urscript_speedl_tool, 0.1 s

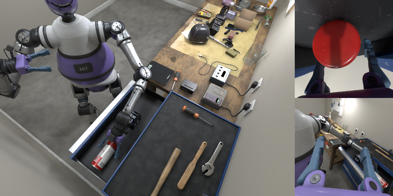R -456 569 556, 93 7 36, 36 1 -93, 100. L -183 927 222, -40 67 -62, 84 0 -54, 100. Camera 1816, 3 85 53, 100 -4 0

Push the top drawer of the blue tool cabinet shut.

speedl(in_tool([0.000, 0.000, 0.000, 0.00, 0.00, 0.00]), a=5) # right
rq_move(0) # right
speedl(in_tool([-0.085, 0.004, -0.124, -0.09, 0.08, 0.06]), a=5) # left
rq_move(0) # left
